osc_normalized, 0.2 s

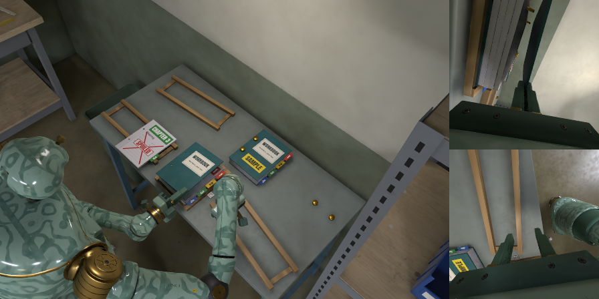R 486 -271 140, 0 -1 -100, -100 0 0, 44. L 468 -58 91, 100 0 1, -1 13 99, 3. Base. Camera 62 -676 1353, 42 42 -81, 71 -70 1

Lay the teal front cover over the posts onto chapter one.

[0.000, 0.000, 0.000, 0.000, 0.000, 0.000, 0.21, 0.007, -0.005, -0.005, 0.007, -0.004, -0.015, 1.00, 0.000, 0.000, 0.000]
